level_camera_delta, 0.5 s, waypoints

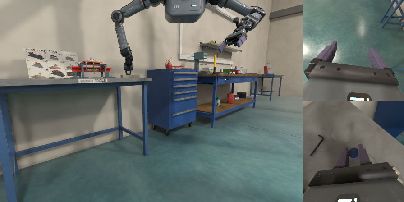R -245 -40 1618, -17 65 75, 98 0 22, 31. L 437 -159 877, -62 62 -49, -54 12 83, 94. Base. Camera 869, 0 16 99, 100 1 0

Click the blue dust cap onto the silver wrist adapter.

R372414365500458500469 L500500500 B500500500
